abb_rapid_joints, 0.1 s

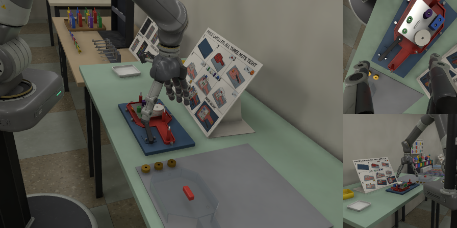R joints -3 15 7 113 -18 60 -66, 525 77 974, 0 0 -100, 48 88 0, 152, tips 0 -93 176, 30 89 181, 0 90 178, -30 91 178. Torso joints 718. Base. Camera 608 -770 1450, -6 86 -51, 99 12 9
MoveAbsJ [-3.0,15.5,7.2,113.5,-18.5,60.0,-66.2], vmax, fine, tool0;
g_MoveTo 152.3;
Set_thumb [0.0,-92.6,175.7];
Set_index [30.3,88.8,180.8];
Set_middle [0.0,90.1,178.1];
Set_ring [-30.3,90.8,177.7];
Set_torso [718.4];
Set_base [0.0,0.0,0.0];

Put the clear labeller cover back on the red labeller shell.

MoveAbsJ [1.1,17.1,4.2,111.0,-17.9,60.8,-67.6], vmax, fine, tool0;
Set_thumb [0.0,-92.5,175.8];
Set_index [30.3,94.8,176.9];
Set_middle [0.0,89.7,178.1];
Set_ring [-30.3,90.3,177.8];
